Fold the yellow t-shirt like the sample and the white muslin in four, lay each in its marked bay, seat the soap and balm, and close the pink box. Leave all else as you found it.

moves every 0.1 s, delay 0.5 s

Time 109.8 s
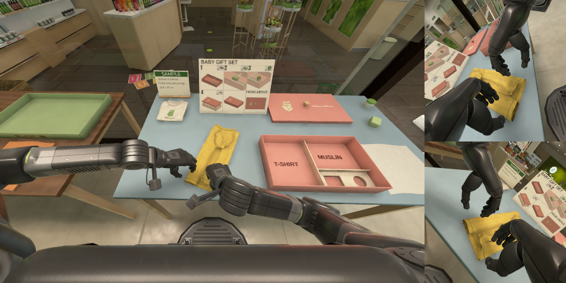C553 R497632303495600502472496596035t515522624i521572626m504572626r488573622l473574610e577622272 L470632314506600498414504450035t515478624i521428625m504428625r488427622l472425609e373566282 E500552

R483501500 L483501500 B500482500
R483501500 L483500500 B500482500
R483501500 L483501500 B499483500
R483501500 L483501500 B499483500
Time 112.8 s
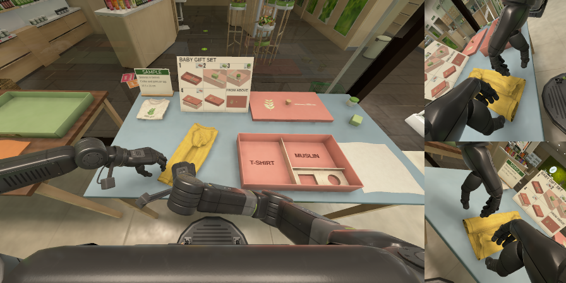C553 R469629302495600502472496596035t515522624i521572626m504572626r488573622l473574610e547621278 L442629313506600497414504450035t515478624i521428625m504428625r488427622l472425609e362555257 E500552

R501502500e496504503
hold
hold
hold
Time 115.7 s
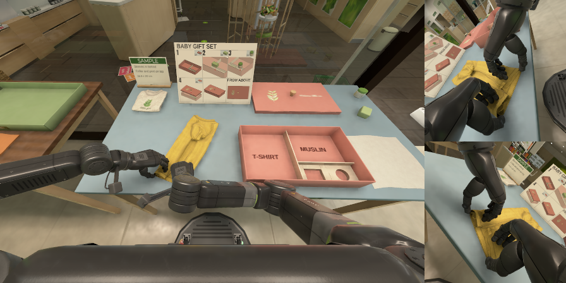C555 R467635301495600502469497595035t515522624i521572626m504572626r488573622l473574610e550619282 L443635310505600498416503446035t515478624i521428625m504428625r488427622l472425609e363558256 E500552

R501504500 L501504500
R501505500 L501504500
R500505500 L501504500
R500504500 L501504500
R500505500
hold
R501504500 Lm500499501
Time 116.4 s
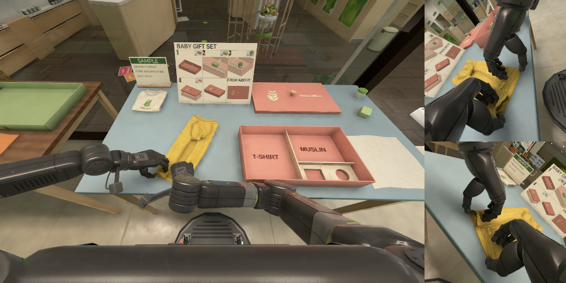C555 R467636301495600502469497595035t515522624i521572626m504572626r488573622l473574610e551619282 L443636310505600498416503446035t515478624i521428625m504428625r488427622l472425609e363558257 E500552

Li501498500
L500504499i501498501
hold
Lm500499502
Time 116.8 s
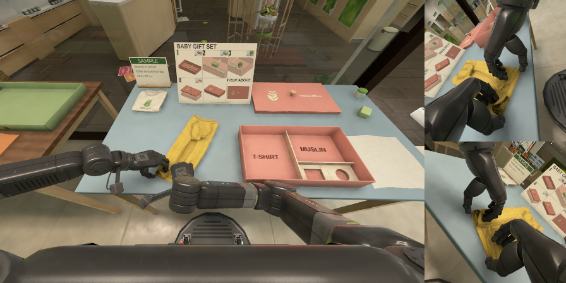C555 R467636302495600502469496595035t515522624i521572625m504572625r488573622l473574610e551619281 L443636310505600499416503446034t515478624i521429625m504428625r488427622l472425609e363559257 E500552

hold
L501504500
Ri500501500 Li500498500m499498501
hold
Rt500505500i500495500m500496500r500495500l500497500 L500504499t500496500i500505500m500505500r500505500l500504500
hold
Ri500495500m500496500r500495500l500497500 Li500505500m500505500r500506500l500505500
Rt500503500i500494500m500496500r500495500l500495500 Lt500497500i500506499m500505500r500506500l500505500
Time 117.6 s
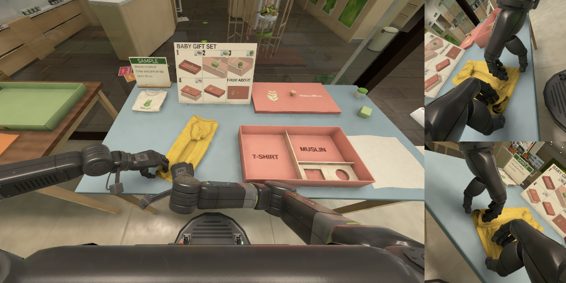C555 R467637302495600503469496595035t515522624i521572625m504572625r488573622l473574610e551619281 L443636310505600499416504446034t515478624i521429626m504429625r488427622l472425609e363559257 E500552

R501504500t500503501i500494500r500495500 Li500506499m500505500r500506500l500505500
Rt500503500i500494499m500496500r500495500l500495500 Lt500497500i500505500r500506500l500506500
Rt500504500i500493500m500496501r500495500l500494500 Lt500497500i500504500m500504500r500506500l500506500
Rt500505500i500493500m500496501r500495500l500494499 Lt500497500i500504500m500504500r500506500l500506500
Ri500493500m500496501r500495500l500494499 Lt500496500i500506500m500504500r500506500l501506500
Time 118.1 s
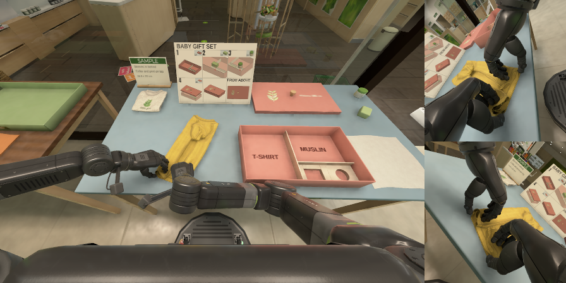C555 R467637302495600503469496595027t515526624i521568626m504569625r488568622l473571610e551619281 L443636310505600499416504447027t515474624i521433626m504433625r488433622l472429609e363559257 E500552

Rt499505500i500491499m500495500r500495500l500494500 Lm500504500r500506500l501506500
Rt499505500i500491499m500494500r500495500 Lt499496500i499507499m500504500r500506500l500506500
Rt500506500i500491499m500494500r500494500l500495500 Lt499496500i499508499m500505500r500506499l500506500
R502504499t500506499i499491498m500494499r500494500l500494500 Lt500496500r500505499l500506500
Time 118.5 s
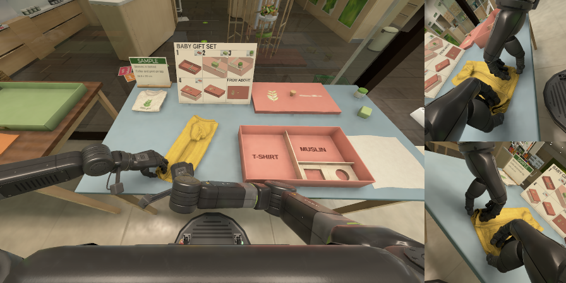C555 R467636302495600503469496595019t515530625i521563626m504565625r488562622l472565610e551619281 L444636310505600499416504447019t515472624i521438626m504437625r488440622l472437609e363559257 E500552

Rt500506500i499491498m500494500r500494500l500495500 Lt500495500i500503499m500505500l500505500
Rt500507500i499495499m500499500r500495500l501495500 L498504500t500495500m500505500
Rt501509497i499493497m500498499 Lt500494500i500501499m500501500
R501505499t502522491i498486494m500494497 Lt500493500
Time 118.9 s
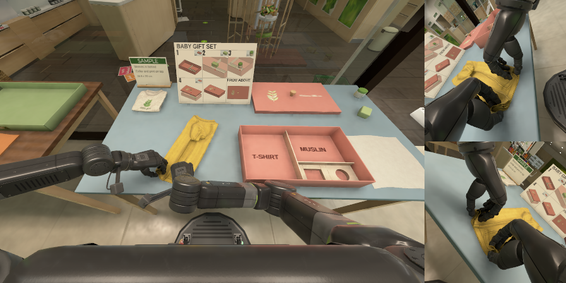C555 R467636302495600503469496595008t515535625i522557627m504560626r487555622l472557609e551619282 L444636310505600499416504447011t515468624i521442626m504441625r487448622l472444610e363559257 E500552

Rt504532485i498479491m500490496 L499504499t500492500
R501504499t505535483i498478490m500490496 Lt500491499
Lt500491497i500505499m500502499r500498500l500497500
Rm501491496 Lt502479492i499512496m500506498l500498500
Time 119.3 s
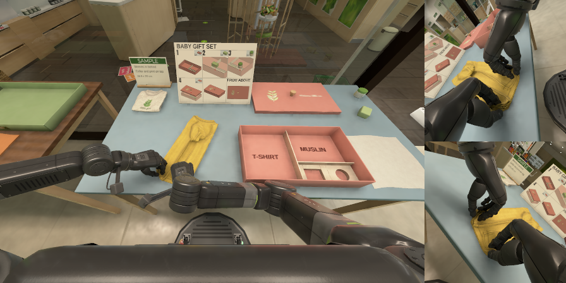C555 R467636302495600503469496595002t515537626i521552626m504556626r487549622l472551609e551619282 L444636310505600499416504447005t515464625i521444626m504445626r487453621l472451610e363559257 E500552

Lt503469485i498517493m500509496
Lt504466483i498519492m501510496
R501504500 L499503500
R501505500
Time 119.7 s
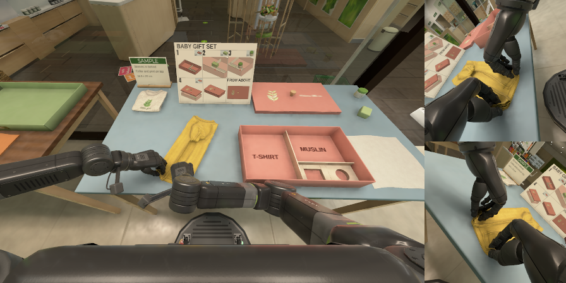C555 R467636302495600503469496595000t514538625i521552626m504555625r487547622l473549609e551619281 L443636310505600499416504447003t515461626i521443626m504443626r487453621l472451610e363559257 E500552

L499504501
hold
hold
R502499502 L500499503
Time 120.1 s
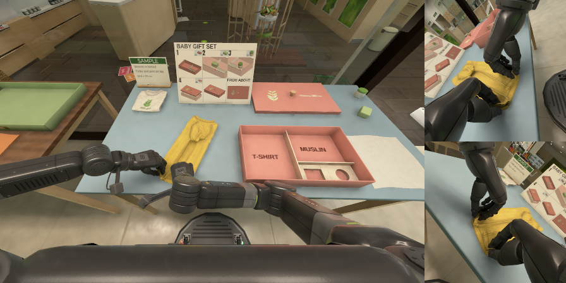C555 R467636302495600503469496595000t515539625i522552626m504555625r487547622l473549609e550619281 L444636310505600499416504447000t514459625i519444626m504444625r487451621l472449610e363559257 E500552

R503494505498500500500 L502493506
R504489508 L503489508499500500500
R505486509 L505486509
R505484509499500500500 L505485510499500501500
R505483511 L506484512499500501500
R506483512499500500500 L506484513
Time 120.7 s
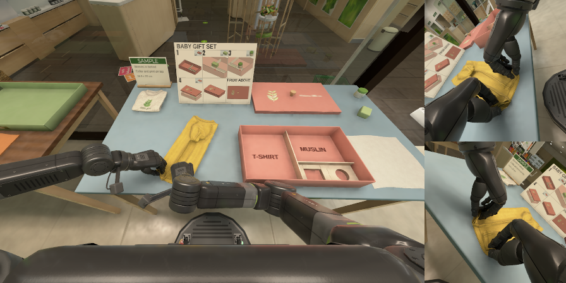C555 R467636302495600502469496595000t515539625i522551626m504555625r487547622l473549609e550619282 L443635311505600498416503446000t513459625i517443626m505445625r487451621l472449610e363558257 E500552

R507483514499500500500 L506484514498500500500
R507483515498500500500 L507483516
R508483517 L508483517498501501500
R509484519498500501500e504489514 L509483519
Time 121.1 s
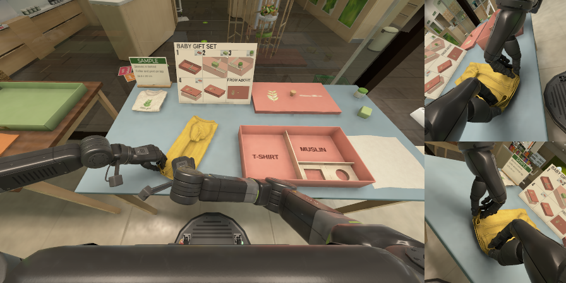C555 R468630305495600500469498595000t514539625i522551626m504555625r487547622l473549609e550617285 L445629314504600497416502446000t513459625i517443626m505445625r487451621l472449610e364558260 E500552

R509484520e508485518 L510484521498500501500
R510485522498501501500e511480522 L510484522498500501500
R510485523498501501500e513477523 L511485523
R511487524e516476522 L511487524499501501500
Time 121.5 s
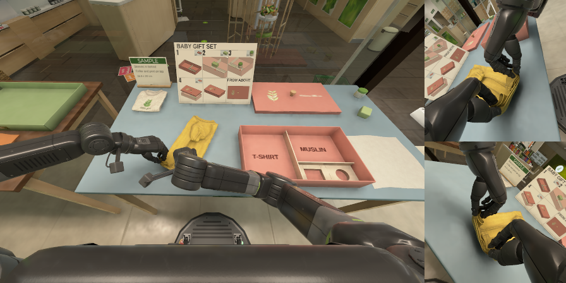C555 R470624310495600499469500595000t514539625i522551626m504555625r487547622l473549609e550615287 L447624319504600495416501446000t513459625i517443626m505445625r487451621l472449610e365557263 E500552

R511488525498500501500e517476521 L511488525498500501500
R512489525498500501500e518475519 L512489526498500501500
R512490526497501501500e518475517 L512490526498500501500
R512491526498501501500e518475515 L512491526498501501500
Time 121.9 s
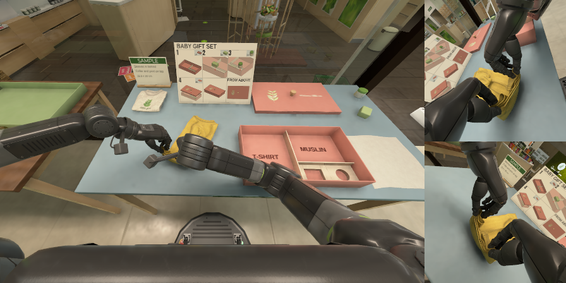C555 R474616319494600496469502595000t514539625i522551626m504555625r487547622l473549609e554607296 L451616328503600492415498447000t513459625i517443626m505445625r487451621l472449610e369556273 E500552

R512493526498501501500e518476513 L512493526498501501500
R512496525498500501500e515483509 L512497526498500501500
R512498525498500501500 L511499525499500501500
R511501524498500501500 L510501524498500501500e519498520
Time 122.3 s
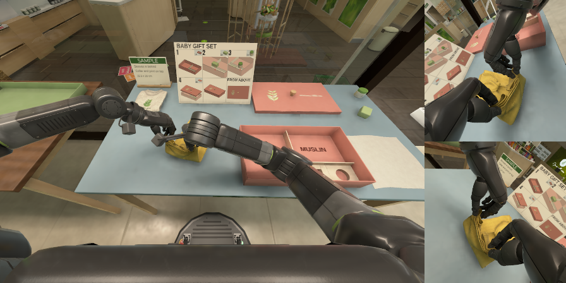C555 R478612327493600493470504595000t514539625i522551626m504555625r487547622l473549609e559600302 L454611336502599490415496448000t513459625i517443626m505445625r487451621l472449610e373555281 E500552

R510501523498501501500 L510502523e519498519
R510503522 L510503522499501501500
R510505521499501501500 L510506520499501501500
R509506520499500501500 L509505520499500501500
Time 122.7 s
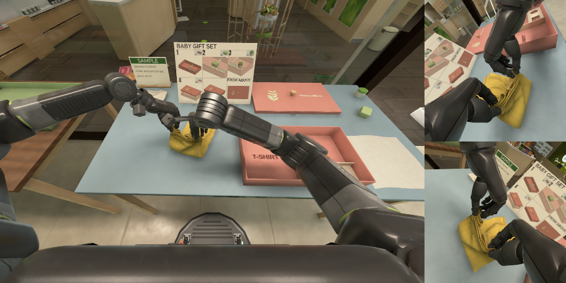C555 R482608339492599490470507595000t514539625i522551626m504555625r487547622l473549609e566590307 L459608348501599486415493448000t513459625i517443626m505445625r487451621l472449610e382554292 E500552

R509507518498500501500 L509507519499500501500
R508507517 L508507518499500500500
R508507516499501501500 L507508516499500500500
R507508514 L506507514499500501500
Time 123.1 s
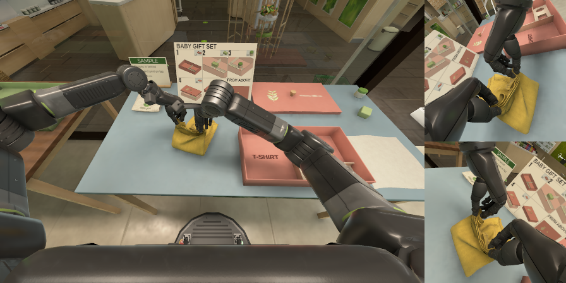C555 R486609347491599487471509595000t514539625i522551626m504555625r487547622l473549609e568589307 L462609356500599484414492449000t513459625i517443626m505445625r487451621l472449610e387554298 E500552

R506508512 L506507512
R504505507500500500500 L504504507
L502503502500500500500
R500500500
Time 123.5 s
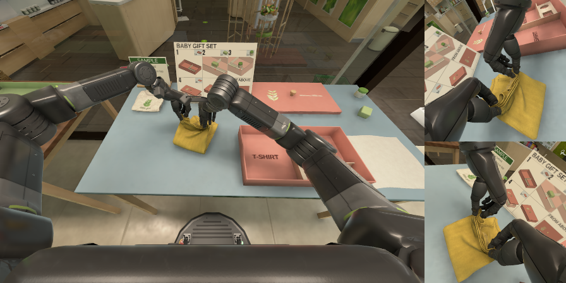C555 R489611354489598485471511595000t514539625i522551626m504555625r487547622l473549609e569589307 L466611364499598482414490450000t513459625i517443626m505445625r487451621l472449610e395556303 E500552

L500501499
hold
hold
R503504502499500501500 L502503503499500501500
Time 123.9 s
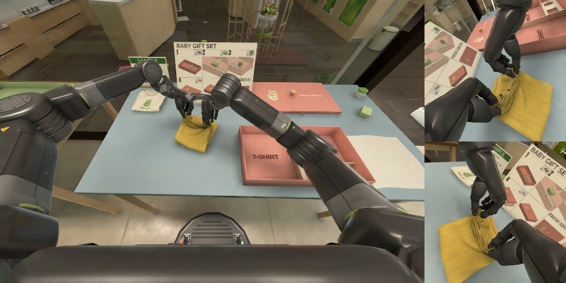C555 R491614359489598484472512595000t514539625i522551626m504555625r487547622l473549609e569589307 L468613369498598481414488450000t513459625i517443626m505445625r487451621l472449610e400557307 E500552

R505507506497501501500 L505507507497501501500
R508511510496501502500 L508511511496501502500
R508512512495501502500 L509513513495501502500
R509515513495501502500 L509514514495501502500
R509516513495501502500 L509515514495501502500
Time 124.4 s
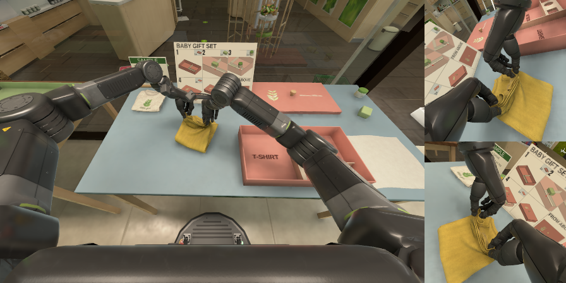C555 R491614360489598484472512595000t514539625i522551626m504555625r487547622l473549609e570589307 L468614369498598481414489450000t513459625i517443626m505445625r487451621l472449610e400558307 E500552

R509517513495501503500 L508517513495500502500
R508518512495501503500 L508518512495500503500
R507518511496500502500 L507518511496500503500
R506517509496500502500 L506516511496500502500
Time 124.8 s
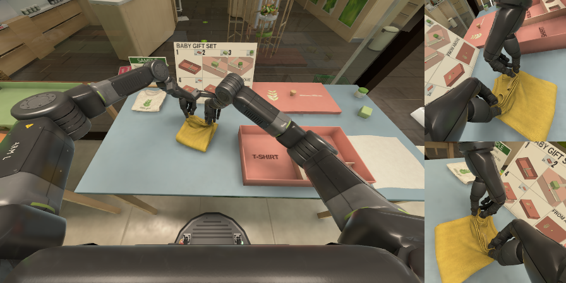C555 R494618364486597479472517595000t514539625i522551626m504555625r487547622l473549609e570590307 L470618373495597475414483452000t513459625i517443626m505445625r487451621l472449610e408559310 E500552

R505515507497500501500 L504516510497500502500
R503514505497500501500 L504514506497500502500
R502509503
hold
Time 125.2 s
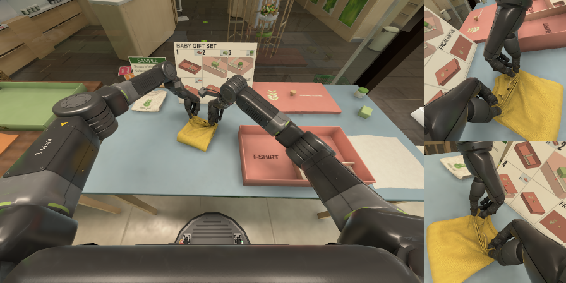C555 R497624369482594472473523593000t514539625i522551626m504555625r487547622l473549609e569590306 L473624378493594468414477454000t513459625i517443626m505445625r487451621l472449610e422563315 E500552

hold
hold
L500501499
hold
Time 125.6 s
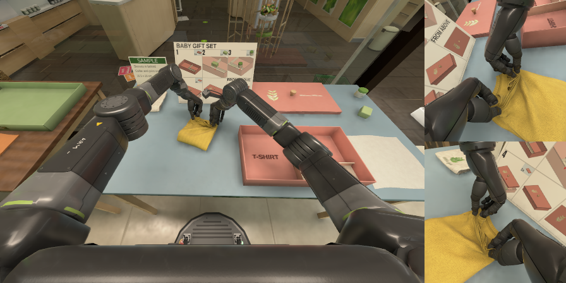C555 R499630371481593467472527592000t514539625i522551626m504555625r487547622l473549609e567591306 L475630381491592463415473455000t513459625i517443626m505445625r487451621l472449610e441566317 E500552

L500501499
hold
hold
hold
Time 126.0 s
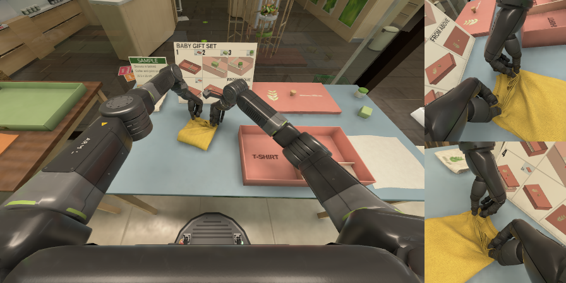C555 R499630372481593468472527592000t514539625i522551626m504555625r487547622l473549609e567591306 L475630382490592463415473455000t513459625i517443626m505445625r487451621l472449610e444566317 E500552

hold
hold
R499500499
hold
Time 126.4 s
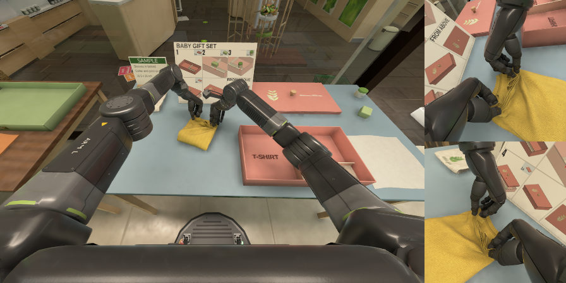C555 R499630372481593468472527592000t514539625i522551626m504555625r487547622l473549609e567591306 L475630382490592463415473455000t513459625i517443626m505445625r487451621l472449610e444566317 E500552

hold
R500500499
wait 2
Rt504530486i497483493m501493497r500502500l499502500 Lt505471486i503517493m500507497r500498501l500498500
Rt503513494i498496498m500502499r500507500l498508501 Lt503488494i503507497m500499499r500491501l499493500
Rt501493499i499512500m500511500r499517500l498516501 Lt501509499i503492499m500489500r500485501l500485500
Rt501486500i499517500m500512500r500519500l500516500 Lt500516500i501487500m500488500r500482501l500482500
Rt501483500i500517499m500511500 Lt500518500i501487500m500488500r500489499
Rt500490500i500509499m500505500r501507500l501507499 Lt500511500i500493500m500495500r500495499l501494499
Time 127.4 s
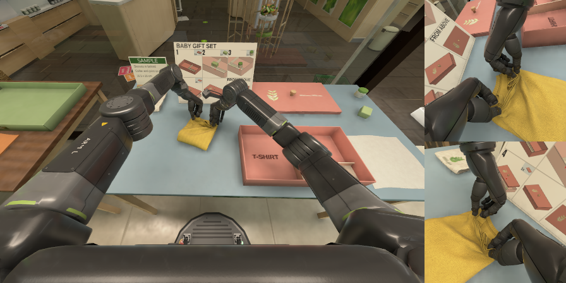C555 R498630371481593468472527592000t514539625i522551626m504555625r487547622l473549609e567591306 L475630382490592463415473455000t513459625i517443626m505445625r487451621l472449610e444566317 E500552

Rt500497500l501505499 Lt500503500i500499500
Lr500499500
Ri500499500
hold
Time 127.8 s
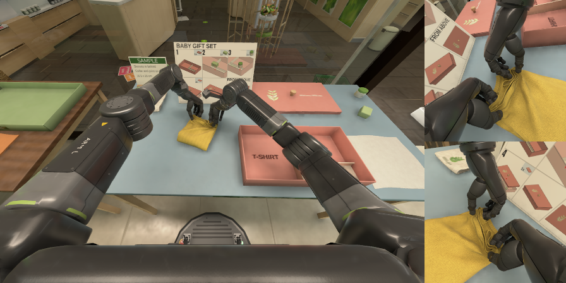C555 R498630372481593468472527592019t515530625i521564626m504566625r487565622l471565610e567591306 L475630382490592463415473455021t515470625i521434625m504434625r487433623l472432610e444566317 E500552

hold
hold
hold
hold
hold
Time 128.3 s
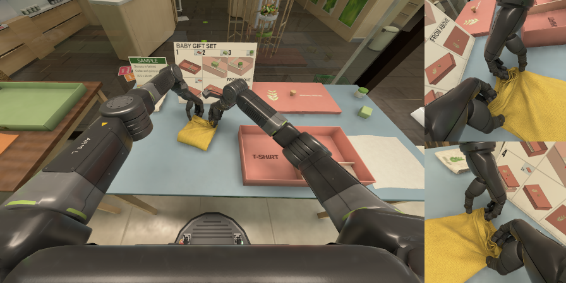C555 R498630372481593468472527592029t515524625i521569625m504569625r488569622l473571609e567591306 L475630382490592463415473455030t515476625i521431625m504431625r487431622l473429609e444566317 E500552

R501499501501500500500 L501498501502500499500
R501496502503500499500 L501496501503500498500
R501494502504500498500 L501494502504500498500
R501493501505500498500 L501493501505500498500
R502492500505500498500 L501491501506500498500
R501490499506500498500 L500490499506500497500e471492498
R500487497506500498500 L499487497505500497500
R499484495506500498500 L497484494506500497500
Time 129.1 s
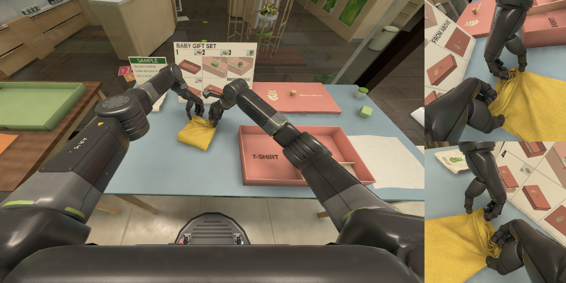C555 R499629372482594470472525593029t515524625i521569625m504569625r488569622l473571609e567591307 L475629382491593466414475455030t515476625i521431625m504431625r487431622l473429609e439565317 E500552

R498480491506500498500 L494480491506500497500
R496478487506500497500e508493502 L492478488506500497500
R497481484506500497500 L491481485506500497500
R497486483506500497500 L491486484506500497500
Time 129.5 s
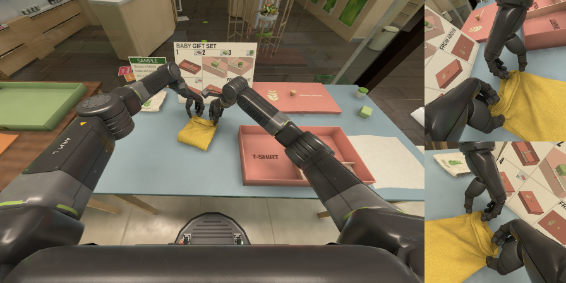C555 R499626373484596477473519594029t515524625i521569625m504569625r488569622l473571609e569590306 L476625383494596473414482453030t515476625i521431625m504431625r487431622l473429609e428563316 E500552

R495491482505500498500 L491491483505500498500
R494495480505499498500 L491495481505499498500
R494498478504499498500 L490498478504499498500
R494499475504500498500 L489499476504500498500
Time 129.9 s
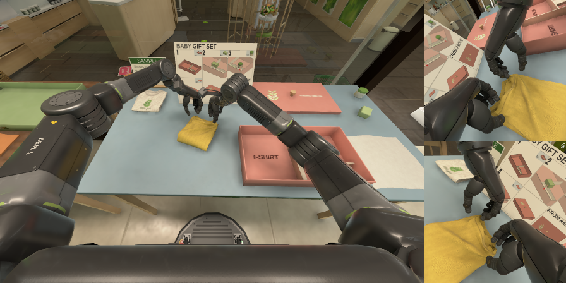C555 R498619370487598484473512596029t515524625i521569625m504569625r488569622l473571609e571589307 L474619381497598480413488452030t515476625i521431625m504431625r487431622l473429609e417560314 E500552

R492499474504500498500 L489499475504500498500
R492500473504499499500 L489500474504500498500e473496481
R491500472503499499500 L488500474
R492500472502500499500 L489499474502500499500
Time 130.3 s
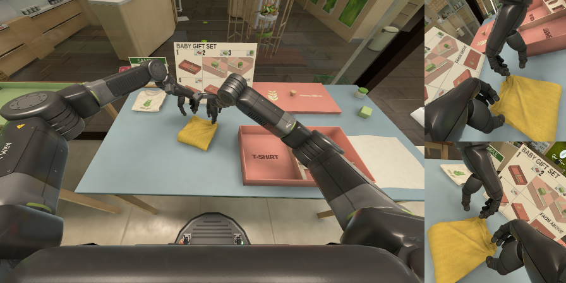C555 R497614364490599491473506596029t515524625i521569625m504569625r488569622l473571609e573589306 L471614375500599488413494451030t515476625i521431625m504431625r487431622l473429609e404558309 E500552

R492500473502500499500 L490500475502499499500
R492500475502499499500 L490501475502499499500
R493500477502499499500 L491501477
R494501480e497501501 L492501480501500499500
